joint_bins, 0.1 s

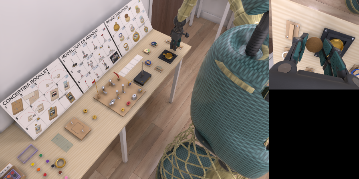R joints 116 30 -2 103 -50 -14 13, 635 -464 65, 1 0 -100, -12 99 0, 42. Torso joints 845. Camera -70 739 1324, 41 -44 -80, -73 -68 0

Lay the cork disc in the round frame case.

127 120 127 132 129 133 134 87 128
